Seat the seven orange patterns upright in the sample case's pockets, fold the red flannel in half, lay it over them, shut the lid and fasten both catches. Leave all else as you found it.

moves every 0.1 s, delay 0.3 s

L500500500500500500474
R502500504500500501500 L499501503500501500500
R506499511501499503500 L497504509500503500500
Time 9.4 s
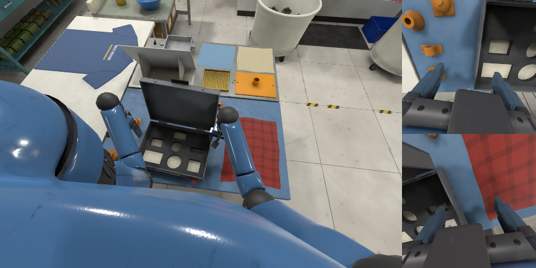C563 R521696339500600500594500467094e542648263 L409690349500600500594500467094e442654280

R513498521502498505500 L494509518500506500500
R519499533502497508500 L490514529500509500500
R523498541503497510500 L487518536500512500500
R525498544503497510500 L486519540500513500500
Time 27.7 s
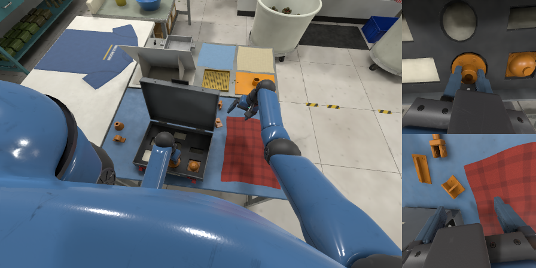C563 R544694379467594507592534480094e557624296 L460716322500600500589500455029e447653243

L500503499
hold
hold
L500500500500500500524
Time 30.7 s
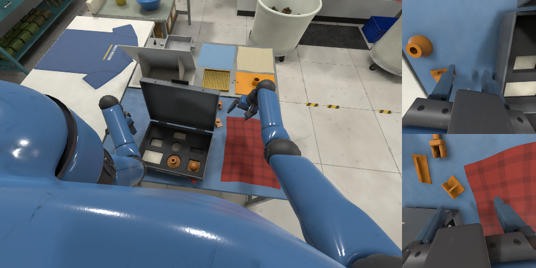C563 R544694379467594507592534480094e557625296 L396708362501600499589499455053e434649292

L474499517501501501500
L484499511
L493499505
L498499501
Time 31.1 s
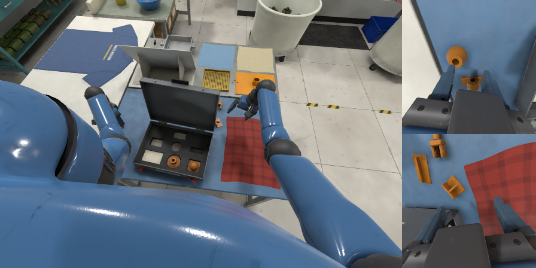C563 R544694379467594507592534480094e557625296 L378708374501600499589499455053e421639308

hold
hold
L500506500
L499513500
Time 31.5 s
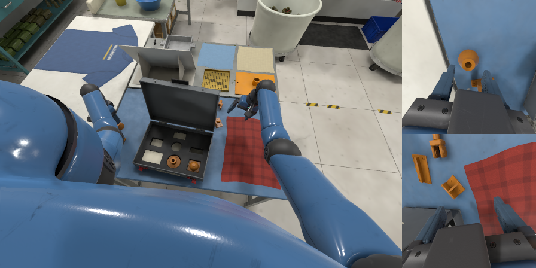C563 R544694379467594507592534480094e557624296 L374708377500600500589500454053e418635311

L499519500
L499523500500499500500
L500518500
L500510500
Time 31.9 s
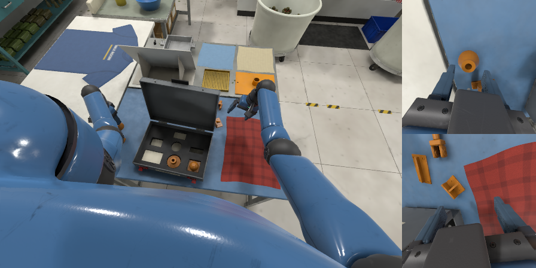C563 R544694379467594507592534480094e557624296 L373711377500600500589500454053e417634312

L500504500
hold
hold
L500500499500500500470
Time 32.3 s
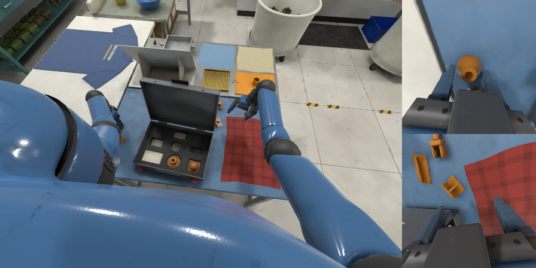C563 R544694379467594507592534480094e557624296 L373719377500600500589500455053e415631315

hold
hold
hold
hold
hold
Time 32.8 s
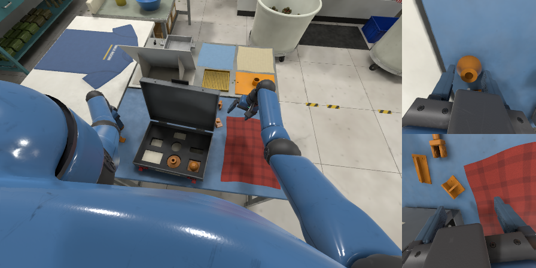C563 R544694379467594507592534480094e557624296 L373719377500600500589500455042e415631315

L500498500
L500491500500500500493
L501481499500500500504
L508469497
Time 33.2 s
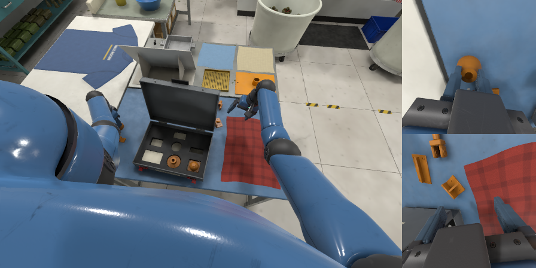C563 R544694379467594507592534480094e557624296 L373719377500600500589500455030e415631315

L516461493
L530467488
L543479483
L550490480
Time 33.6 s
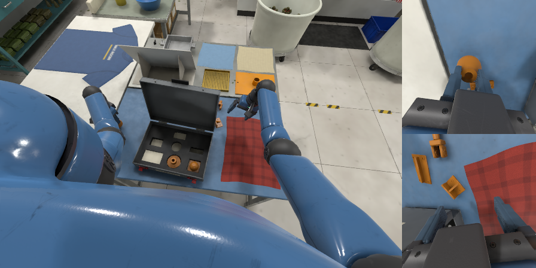C563 R544694379467594507592534480094e557624296 L376708376500600500589501455030e418635311

L552497479
L553500479
L552501479
L552501479
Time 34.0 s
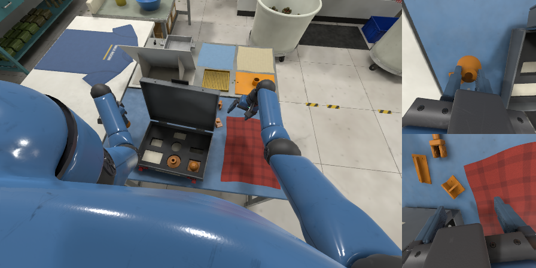C563 R544694379467594507592534480094e557624296 L394700369499600501589501455030e430646300

L552500479
L552500479
L552500479
L552500479
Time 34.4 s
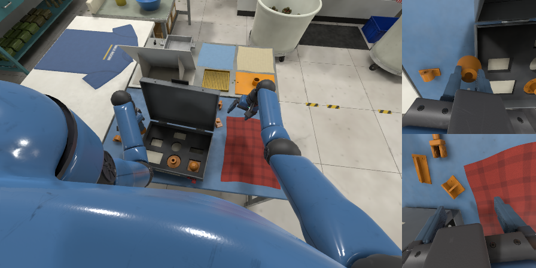C563 R544694379467594507592534480094e557624296 L417700360499600500589501455030e442652286

L552501480
L552503480
L550506480499501499500
L539513484
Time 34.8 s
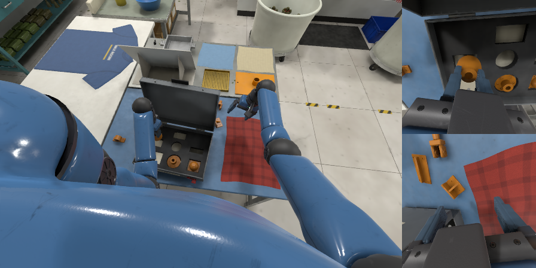C563 R544694379467594507592534480094e557624296 L440700351499600500589501455030e449655274

L527521489500500499500
L515520495
L505515499
L500508500
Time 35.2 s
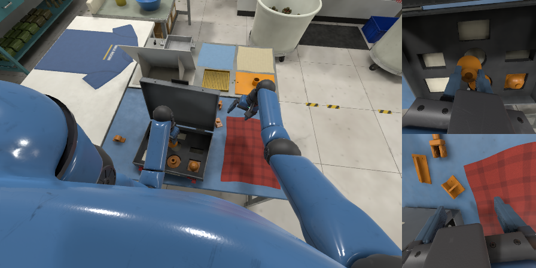C563 R544694379467594507592534480094e557624297 L459704343499600500589500454030e450656266

hold
L500500499
hold
hold
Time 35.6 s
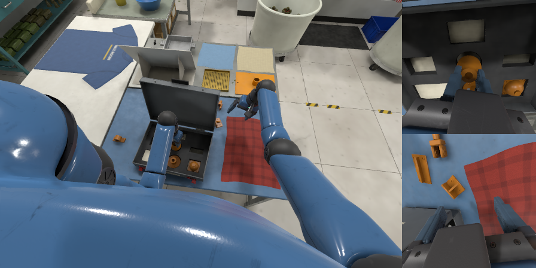C563 R544694379467594507592534480094e557624296 L462710343500600500589500455030e450656264

L500501501
L501503502
L501504501
L500504500
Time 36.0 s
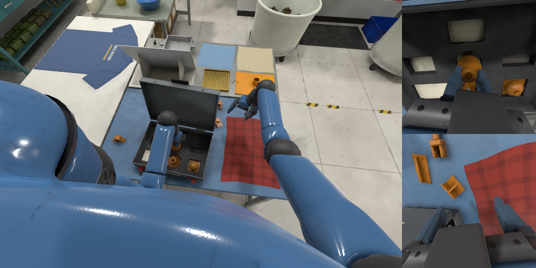C563 R544694379467594507592534480094e557624296 L462710343500600500589500455030e450656264

L500504500
L500504500
L500505500
L500505500
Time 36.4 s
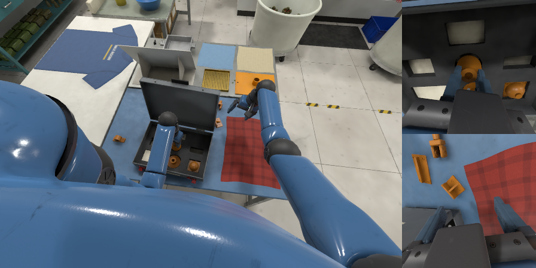C563 R544694379467594507592534480094e557624296 L462712343500600500589500455030e450656264

L500505500
L500504500
L500504499
L500503499
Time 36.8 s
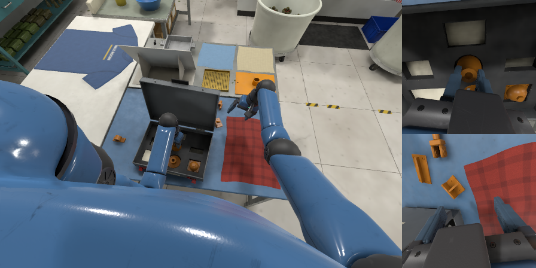C563 R544694379467594507592534480094e557624296 L462714343500600500589500455030e450656264

L500503500
L500504500
hold
hold
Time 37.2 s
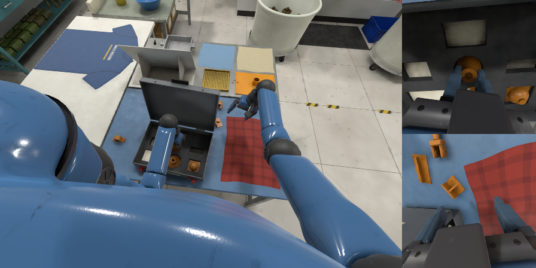C563 R544694379467594507592534480094e557624296 L462716343500600500589500455030e450656264

L500501500500500500518
hold
hold
hold
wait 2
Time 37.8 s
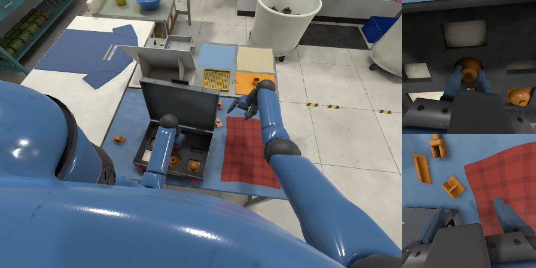C563 R544694379467594507592534480094e557624297 L462717343500600500589500455030e450656264

L500497499
L499489499
L495483500500502500500
L483480503500507500500
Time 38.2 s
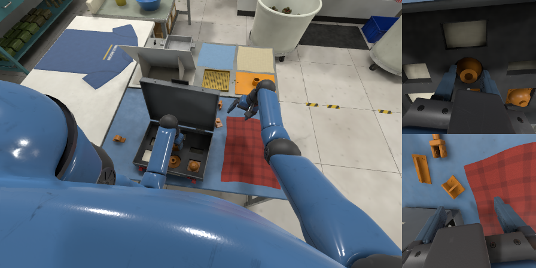C563 R544694379467594507592534480094e557624296 L462717343500600500589500455048e450656264

L471482505500513500500
L463489506500516500500
L458496506500518500500
L456499507500519500500
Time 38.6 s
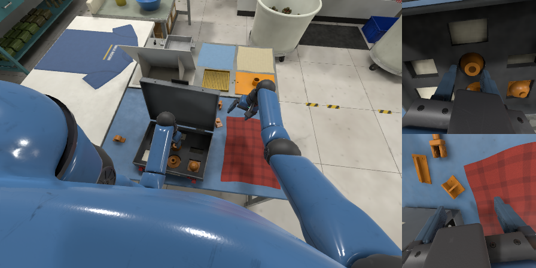C563 R544694379467594507592534480094e557624296 L459711343500600500587500450048e450656264

L456500507500519500500
L457500507500519501500
L456500507500519501500
L456500506501518501500
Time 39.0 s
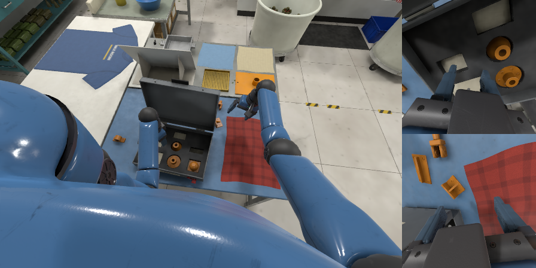C563 R544694379467594507592534480094e557624296 L441708346501600500570499429048e450656267

L457500506501518501500
L457500507500519501500
L456499507500519501500
L456500507500519501500
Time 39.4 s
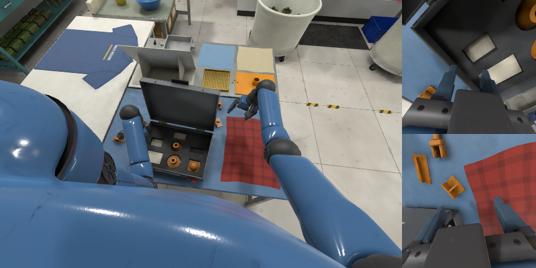C563 R544694379467594507592534480094e557624296 L421708349501600500547500412048e447655273

L457500507500519501500
L457499507500519500500
L459499506500518500500
L465500505501515501500
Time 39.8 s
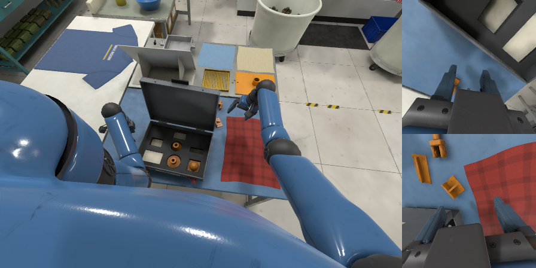C563 R544694379467594507592534480094e557624296 L402708352501600500520500402048e440653282

L472500504501512501500
L481499502500508501500
L490499501500505500500
L496499501500502500500
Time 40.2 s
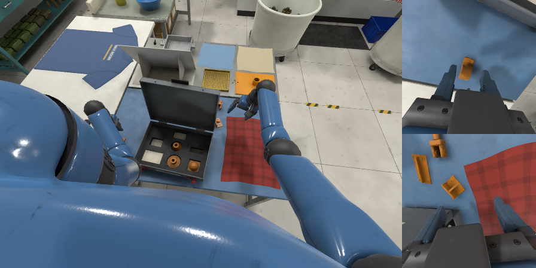C563 R544694379467594507592534480094e557624296 L384708354501600500493500400048e431650290

L499499500
hold
hold
L500507500
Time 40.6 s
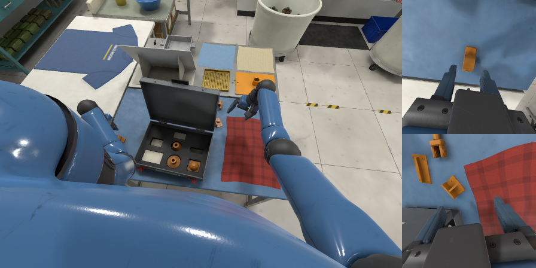C563 R544694379467594507592534480094e557624296 L378708355501600500484500401048e427648292

L500515500
L500522500
L500525500
L500520499
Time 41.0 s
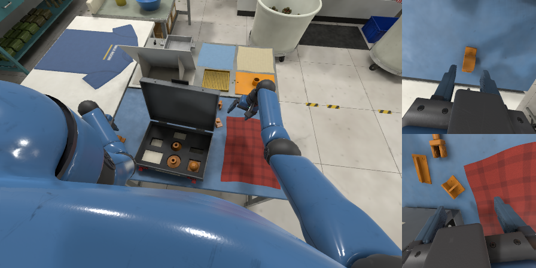C563 R544694379467594507592534480094e557624296 L378710355500600500484500401048e427648292

L500511499
L500505500
L500501500
hold
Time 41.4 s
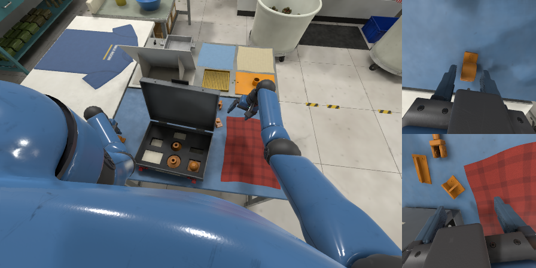C563 R544694379467594507592534480094e557624296 L378720355501600500485500401048e427647293

hold
R500500500500500500464 L500500500500500501471
hold
hold
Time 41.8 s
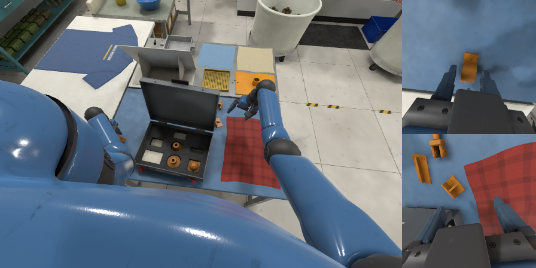C563 R544694379467594507592534480094e557624296 L378720355500600500485500401048e427647293

hold
hold
hold
R501499499 L500498499
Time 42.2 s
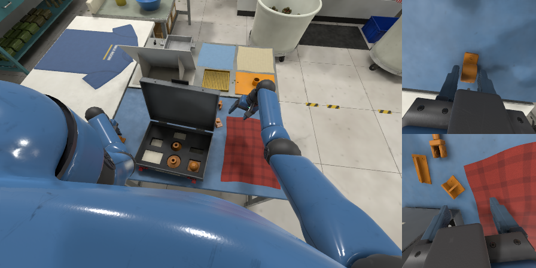C563 R544694379467594507592534480071e557624296 L378720355500600500485500401031e427647293

R506500496499502500500 L500491499500500500493
R514502491499505499500 L501482500
R526504483498509498500 L507469499
R537505477497512497500 L515460497500500499500
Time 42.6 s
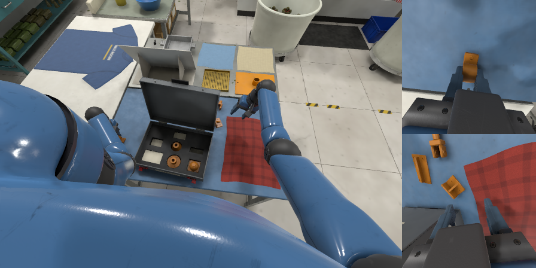C563 R544694379467594507592534479058e557625296 L378720355500600500485500401025e427648293

R543505474497514496500 L529465494501500499500
R544506472497515496500 L543476492502501498500
R544507472496515496500 L550487491502501498500
R543506473496515496500 L553496491502501498500
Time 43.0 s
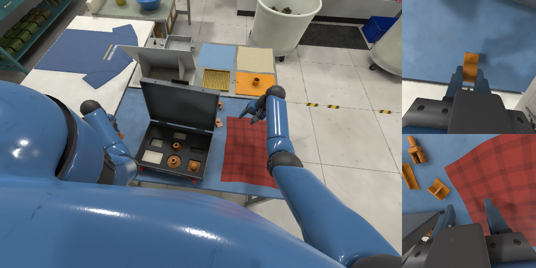C563 R557696371472596509589530465058e561632289 L383706354500600501485501401025e430649290

R543506473496515496500 L553500491502501498500
R544506472496514496500 L553501491502501498500
R544506472496514496500 L553501491502501498500
R543506472496515496500 L553500490502500498500
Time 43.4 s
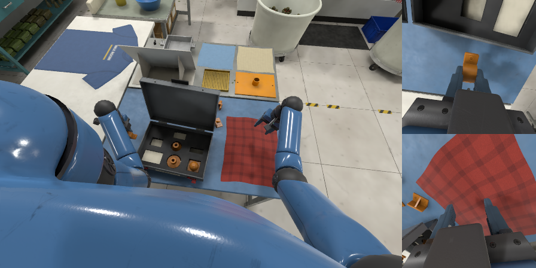C563 R577699359480597509579522443058e566639278 L405701350502600504483504401025e440653280

R543506472497515496500 L553500490502500498500
R543506472497515496500 L553501491502501498500
R544505473496515496500 L552501491502501498500
R543506472496515496500 L552500491502501498500
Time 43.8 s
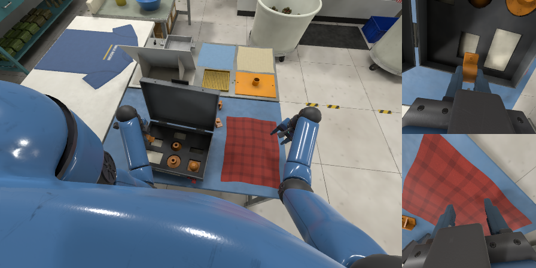C563 R596702347487599507565514426058e570643270 L428701346504600507483508402025e448655268

R543506472496514496500 L553500491502501498500
R541506473496514496500 L553500491503501498500
R535504477497512497500 L553500491503501497500
R528503481498509497500 L553501491502501497500
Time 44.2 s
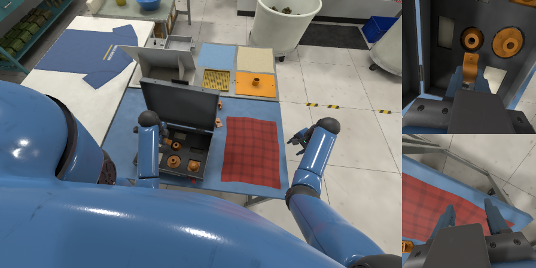C563 R616705334494600504547507412058e575644265 L452701343506599510482511402025e450655259

R519502488498507498500 L552504491502501498500
R511501493499504499500 L549509492502501498500
R505500497499502499500 L537516495
L524522497
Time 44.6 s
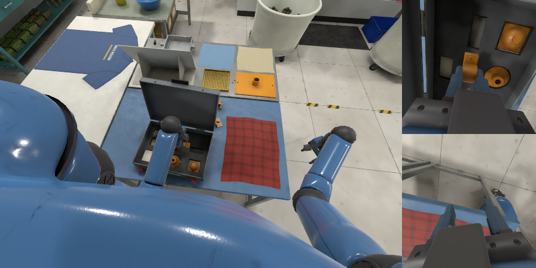C563 R631706325499600501531501405058e580644263 L475702339508599514481515403025e448655255

L511519499
L503513500501500499500
L500506500
L500502499
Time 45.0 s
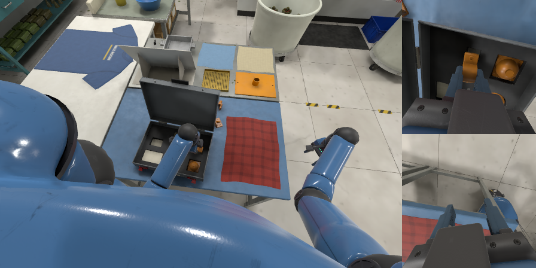C563 R633707324500600500528500404058e581643263 L489709336509598515480517403025e447655257

hold
hold
hold
L499501500
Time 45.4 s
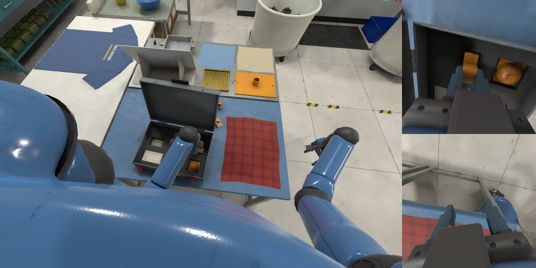C563 R633707324500600500528500404058e582643263 L490712336510598516480518404025e446655256

L499502500500501500500
L500503500
L500503500
L498502499
L497501498499500500500
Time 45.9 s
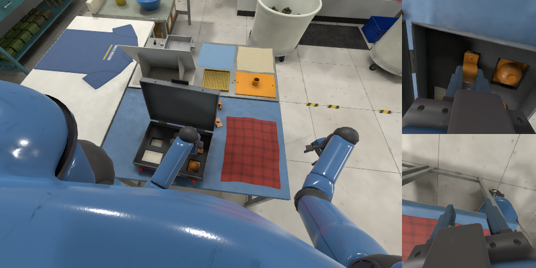C563 R633707324500600500528500404058e581643263 L490713336510598516480518404025e446655256

L498501499497500502500
L500502500494500504500
L501503501493500505500
L501504501493500505500
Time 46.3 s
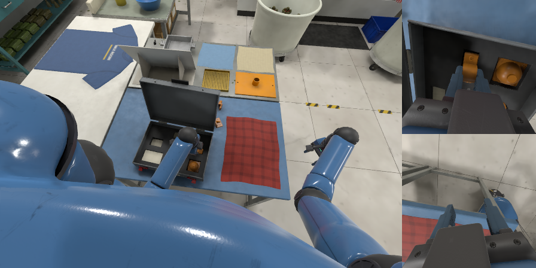C563 R633707324500600500528500404058e581643263 L489713336510598515479517404025e446655256

L501503500495500503500
L500503500497500501500
L500504500498500501500
L500504500
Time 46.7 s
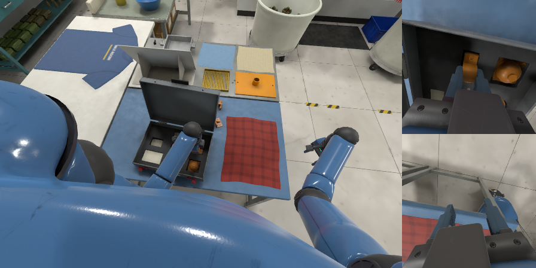C563 R633707324500600500528500404058e581643263 L489715336503600505479505402025e450656262

L501504500499500501500
L501505500498500501500
L501505500498500501500
L500504500499500501500
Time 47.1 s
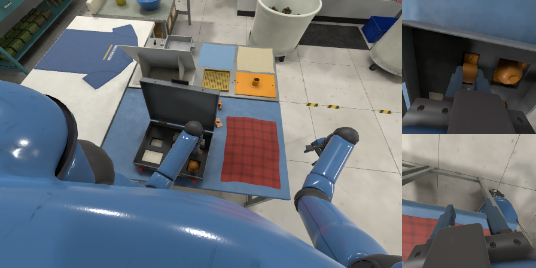C563 R633707324500600500528500404058e581643263 L490717337501600502479502402025e451656265

hold
hold
L500501500500500500510
R500500500 L500501500500500500508
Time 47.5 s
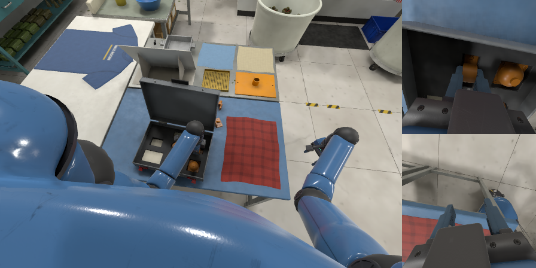C563 R633707324500600500528500404058e581643263 L490719337500600500479500402025e452656267

hold
hold
hold
hold
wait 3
